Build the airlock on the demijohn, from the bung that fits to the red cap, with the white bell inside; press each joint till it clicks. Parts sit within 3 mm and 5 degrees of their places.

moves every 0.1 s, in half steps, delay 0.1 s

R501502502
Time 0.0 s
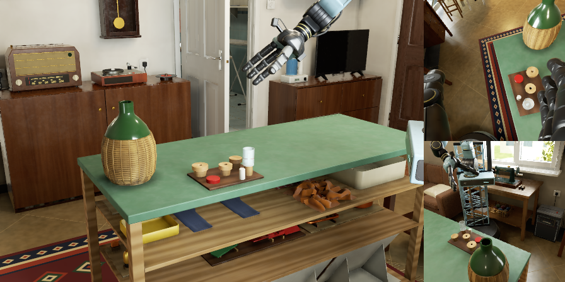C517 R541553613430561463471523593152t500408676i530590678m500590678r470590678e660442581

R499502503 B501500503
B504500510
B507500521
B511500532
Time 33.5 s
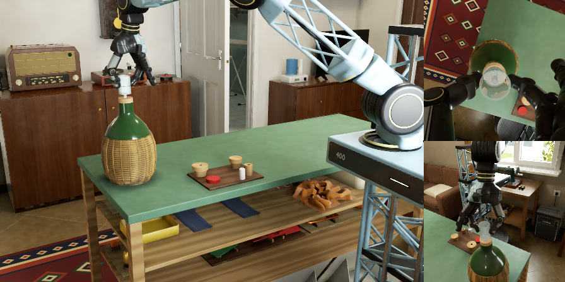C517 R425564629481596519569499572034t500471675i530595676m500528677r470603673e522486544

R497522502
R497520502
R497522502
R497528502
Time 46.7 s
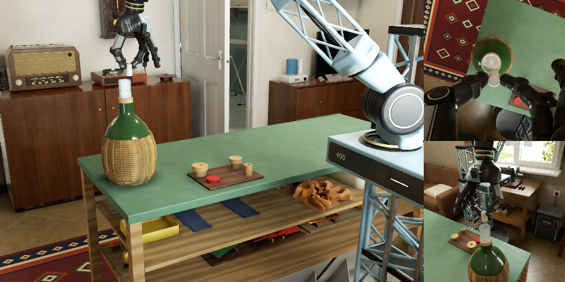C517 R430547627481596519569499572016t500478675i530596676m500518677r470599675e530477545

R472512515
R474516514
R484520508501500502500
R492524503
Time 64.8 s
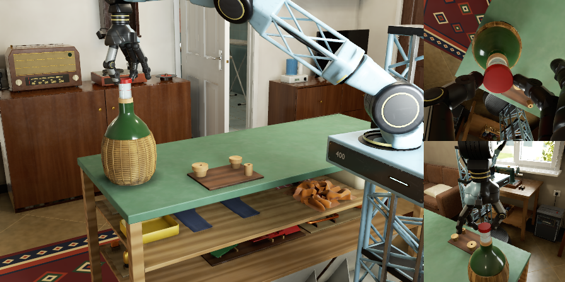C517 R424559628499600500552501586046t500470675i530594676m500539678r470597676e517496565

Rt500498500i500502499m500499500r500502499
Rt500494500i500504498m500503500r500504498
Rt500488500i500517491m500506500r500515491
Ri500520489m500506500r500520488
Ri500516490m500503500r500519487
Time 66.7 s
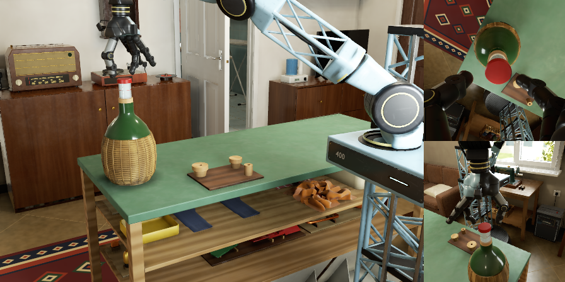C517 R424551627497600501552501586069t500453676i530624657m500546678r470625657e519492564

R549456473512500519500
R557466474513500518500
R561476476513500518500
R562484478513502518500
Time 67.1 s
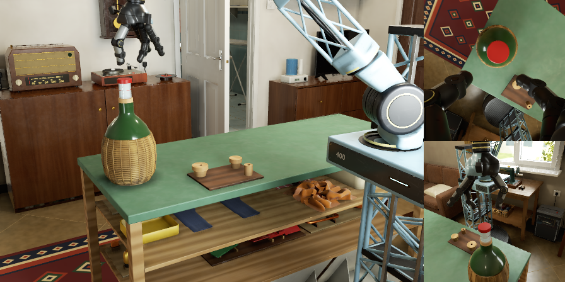C517 R434541622483598509551501586070t500453676i530624657m500546678r470625657e534474549

R561488480512502516500
R549494483507500512500
R534496486504500507500
R517498494
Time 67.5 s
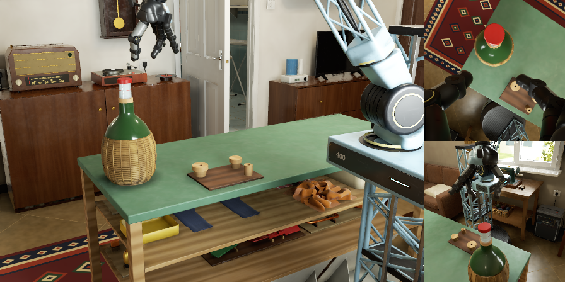C517 R445538618472595516552500586070t500453676i530624657m500546678r470625657e553459539

R503502498502500499500
hold
hold
R497502502
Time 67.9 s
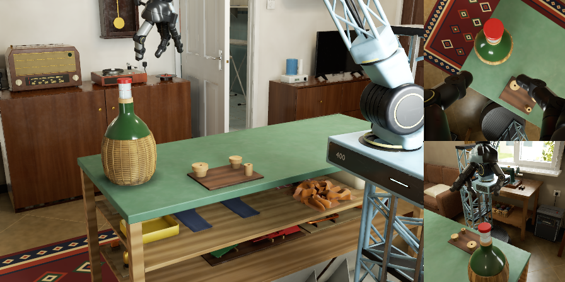C517 R449537616470594518551500586070t500453676i530624657m500546678r470625657e557457538

hold
hold
R498502501
hold
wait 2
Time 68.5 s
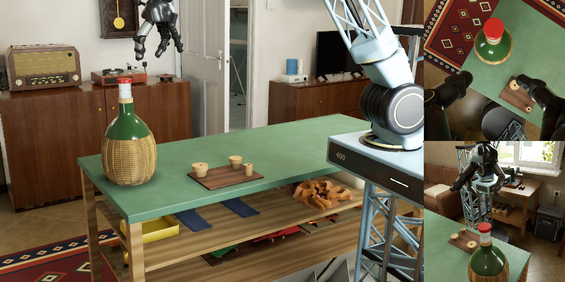C517 R450537616471594518551500586070t500453676i530624657m500546678r470625657e557457538

hold
hold
hold
hold
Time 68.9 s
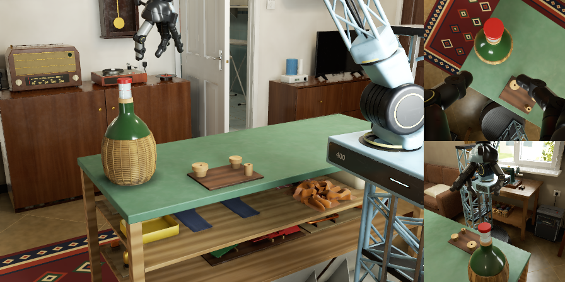C517 R450537616471594518551500586070t500453676i530624657m500546678r470625657e557457538

hold
hold
hold
hold
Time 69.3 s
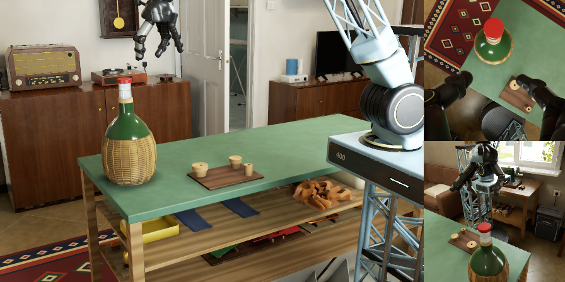C517 R450537616471594518551500586070t500453676i530624657m500546678r470625657e557457538

done
